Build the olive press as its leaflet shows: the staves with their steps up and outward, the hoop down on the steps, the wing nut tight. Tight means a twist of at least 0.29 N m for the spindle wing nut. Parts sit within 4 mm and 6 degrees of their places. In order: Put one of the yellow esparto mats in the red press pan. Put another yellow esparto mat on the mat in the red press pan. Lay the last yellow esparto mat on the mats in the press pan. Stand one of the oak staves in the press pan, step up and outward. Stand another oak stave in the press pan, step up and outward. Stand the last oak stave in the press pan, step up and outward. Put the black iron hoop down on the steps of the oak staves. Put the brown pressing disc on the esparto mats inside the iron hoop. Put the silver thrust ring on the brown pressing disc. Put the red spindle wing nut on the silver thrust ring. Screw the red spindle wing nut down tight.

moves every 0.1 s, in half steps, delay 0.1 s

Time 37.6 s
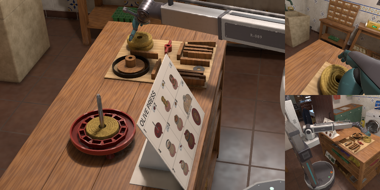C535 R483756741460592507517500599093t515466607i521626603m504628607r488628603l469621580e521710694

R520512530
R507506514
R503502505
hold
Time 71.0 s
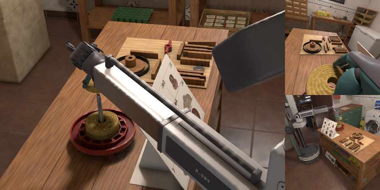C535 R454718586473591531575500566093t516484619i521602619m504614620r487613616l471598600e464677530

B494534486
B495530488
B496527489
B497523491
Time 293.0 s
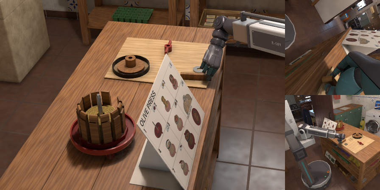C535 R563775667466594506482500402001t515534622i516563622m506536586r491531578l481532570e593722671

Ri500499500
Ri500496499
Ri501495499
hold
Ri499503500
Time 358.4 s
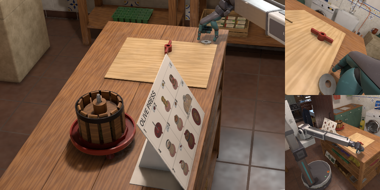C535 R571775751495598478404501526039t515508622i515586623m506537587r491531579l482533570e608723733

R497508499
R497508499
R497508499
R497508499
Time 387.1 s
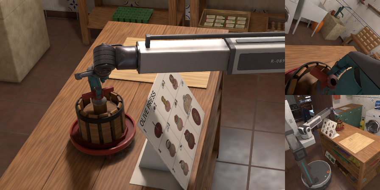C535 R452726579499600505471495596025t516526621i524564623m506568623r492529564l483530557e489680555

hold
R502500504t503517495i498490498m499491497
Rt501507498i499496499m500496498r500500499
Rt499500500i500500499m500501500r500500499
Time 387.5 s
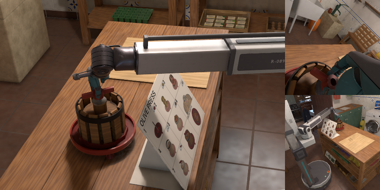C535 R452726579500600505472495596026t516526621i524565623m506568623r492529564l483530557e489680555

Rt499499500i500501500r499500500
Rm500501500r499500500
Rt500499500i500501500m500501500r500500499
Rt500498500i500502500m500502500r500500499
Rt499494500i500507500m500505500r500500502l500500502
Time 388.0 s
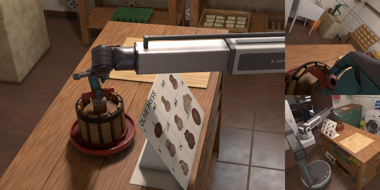C535 R453726579500600505472495596031t516523622i524567623m506571623r492529565l483530557e489680555

Rt499491500i500511500m500508500r500501507l500500505
Rt499494500m500506500r499501505l500501510
Rt499499500l500501507
Ri499502500r499502507
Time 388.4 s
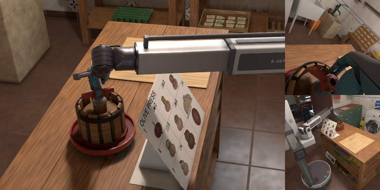C535 R453726579500600505472495596047t515516622i524578623m506578623r492530571l482531564e489680555

Rr500500505l500501502
Rr500501504l500501502
Rr500501502l500501505
hold
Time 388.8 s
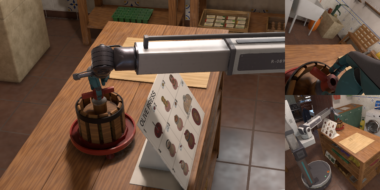C535 R453726579500600505472495596046t515517622i523578623m506578623r491531577l482532567e489680555

hold
R499486503
R499470503
R499466503
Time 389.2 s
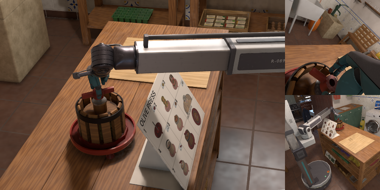C535 R452723579500600505472495596046t515517622i523578623m506578623r491532578l482532570e489678555

R501470502
R501482502
hold
hold
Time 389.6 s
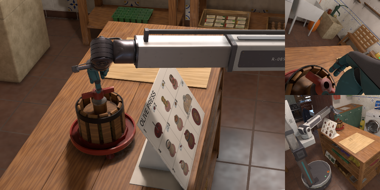C535 R453719579500600505472495596046t515517622i523578623m506578623r491532578l482532570e489674555

R499500503
hold
Rt505502501i501503500m500501500
Rt527515500i502519497m500512501r500501503l500501502
Rt548536489i502539489m500536498r496523531l496508516
Rt548556471i502550476m499555487r492569538l487535532
Rt522565458i501541474m498553478r492595516l480572520
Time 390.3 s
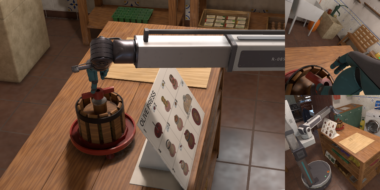C535 R453719579500600505472495596050t553539618i525607617m506602624r489542598l479536580e489674555

Rt494556460i501523480m498531482r496581489l482577495
Rt483533477m499513489r499543480l487551481
Rt488512492i499499501m500502497r500513491
Rt495494506i494478518m499483512r500496503l499503496
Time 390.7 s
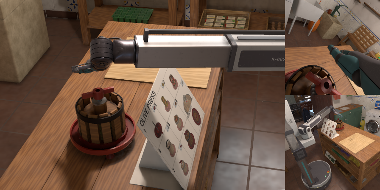C535 R453719579500600505472495596024t559602574i527639594m505644603r483634600l460616586e489674555

Rt495479512i490448528m499439520r501465518l501488510
Rt486466512i493425521m500409500r505418506l510447518
Rt474458503i498434507m502416473r507410480l518424498
Rt472462496i501461498m504454470r507435462l517434480
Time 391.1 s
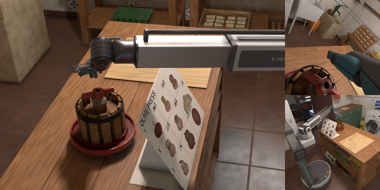C535 R453719579500600505472495596000t547578587i517576623m502568618r486576617l464584602e489674555

Rt480477495i501484497m502485483l516466471
Rt490489496i500496499m501494492l508490483
Rt496497497m500496493r501498494
R497500511504498503500t498498498i500497499l501499496
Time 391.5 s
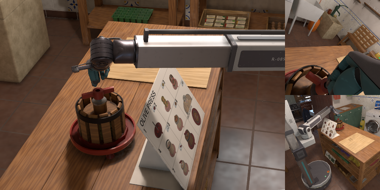C535 R453719579500600505472495596000t524547583i518552620m506538591r491532580l480533574e489674555

R494500526512498505500l501500498
R495508541523496508500t499499498
R499524548528494510500t499500498
R514534538525496509500t499500499
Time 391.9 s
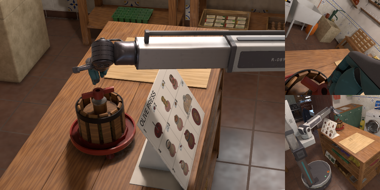C535 R451720585495599516470483594000t522545581i518550619m506536587r492531578l481532571e491680556

R534536520
R548524497
R555512475
R547502456
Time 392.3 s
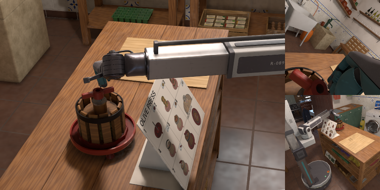C535 R459726588492597525470474592000t522545580i518550619m506536587r492531578l481532571e501687554

R533500443
R510500435
R487500434
R465500444
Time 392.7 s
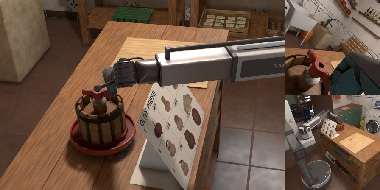C535 R464727575492597525470474592000t522545580i517552620m506536587r492531578l481532571e504688543

R447502456
R436502478i500497499
R432502501
R436500524i501497499
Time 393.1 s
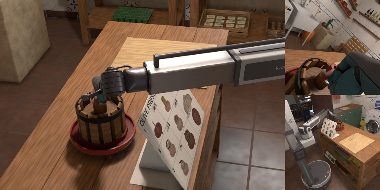C535 R453727567492597525470474592000t522545580i518550619m506536587r492531578l481532571e491688538

R444500544
R463500561
R484502570
R507502571
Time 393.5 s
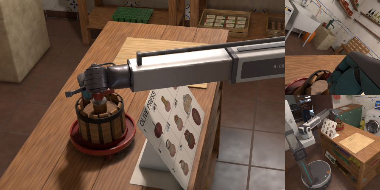C535 R443727577493597524470474592000t522545580i519546618m506536587r492531578l481532571e483688547

R528500564
R548500551i499502501
R563500532
R569500510i499503501
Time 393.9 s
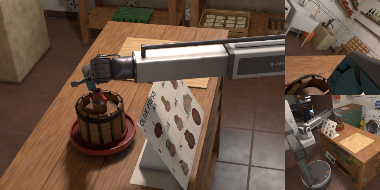C535 R450727588492597524470474592000t522545580i518547618m506536587r492531578l481532571e492688556

R568500486i499504501
R556500465i499503501
R543500449
R521500438
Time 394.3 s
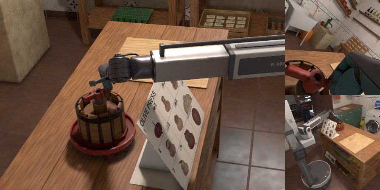C535 R463727584492597525470474592000t522545580i517552620m506536587r492531578l481532571e504688551

R498500433
R474502436i500498499
R456502449
R440502469
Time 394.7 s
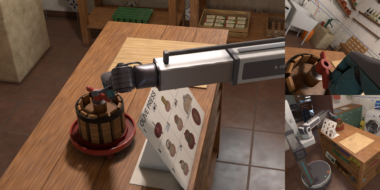C535 R461728570492597525470474592000t522545580i517553620m506536587r492531578l481532571e500688539

R432502489i500496499
R432502512
R439500533i499501500
R454500553i500499499
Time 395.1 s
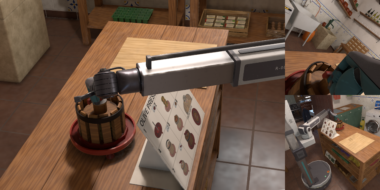C535 R447728569493597525470474592000t522545580i518549619m506536587r492531578l481532571e486688540

R473500567
R488500557i500499499
R497500531
Ri499502501
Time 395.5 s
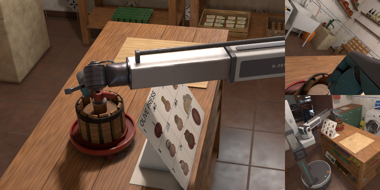C535 R442728580492597524470475592000t522545580i518546617m506536587r492531578l481532571e483688548

Ri499501501
hold
Ri500498499
R509500516
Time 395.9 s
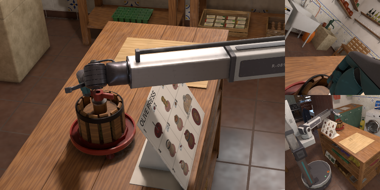C535 R442728580492597525470474592000t522545580i518547618m506536587r492531578l481532571e483689548

R522500540
R540500553i500501501
R556500545i499503501
R566500521i499503501
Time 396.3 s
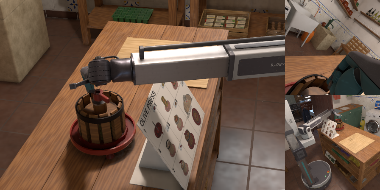C535 R448728588492597524470474592000t522545580i519544617m506536587r492531578l481532571e491689556

R570500498i499504501
R562500475i499504501
R551500456i499503501
R532500442
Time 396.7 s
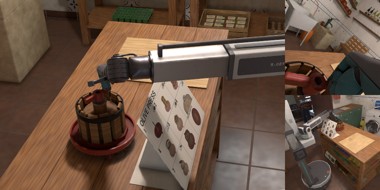C535 R462728586492597525470474592000t522545580i518551620m506536587r492531578l481532571e504689552

R509502433
R485502435i500499499
R464502442i500498499
R448502458i500499499
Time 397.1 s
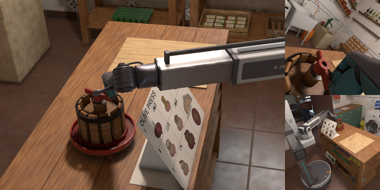C535 R462729572492597525470474592000t522545580i517553620m506536587r492531578l481532571e501689540

R436502478i500497499
R432500501i500496499
R434500525i501495498
R445502546i501496498
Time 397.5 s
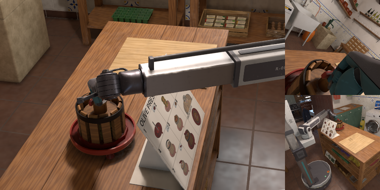C535 R449729568492597525470474592000t522545580i518549619m506536587r492531578l481532571e487689539

R463502561
R484500568i500501500
R507500571
R530500563i499502501
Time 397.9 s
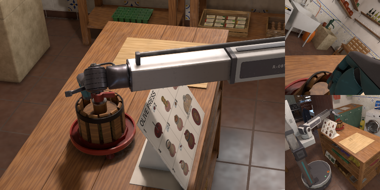C535 R443729580492597524470474592000t522545580i519544616m506536587r492531578l481532571e484689550

R549500553i499501501
R562500530i500497499
R569500510i500498499
R566500487i501496498
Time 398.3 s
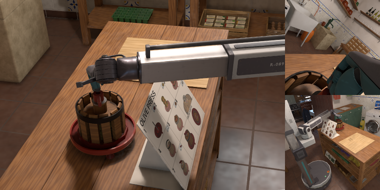C535 R453729589492597524470474592000t522545580i519544617m506536587r492531578l481532571e496690556

R559500466
R542500448
R522500436i500496498
R496502434i500495498
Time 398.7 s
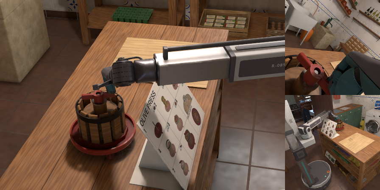C535 R464729581492597525470474592000t522545580i519543616m506536587r492531578l481532571e505690548

R473502437
R454502450
R440502469
R433502491i499497498
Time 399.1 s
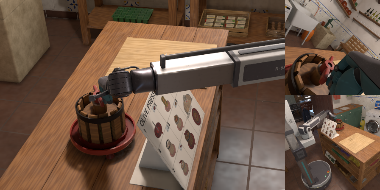C535 R458730568492597525470474592000t521545580i521540615m506536587r492531578l481532571e496690538

R432500512i500496498
R439500535i499499499
R454502553
R472502558
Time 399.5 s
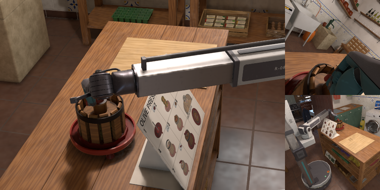C535 R445730572493597525470474592000t522544580i520539614m506536587r492531578l481532571e484690542

R488500550i499501501
R498500533i499502501
R501500515
Ri499501500
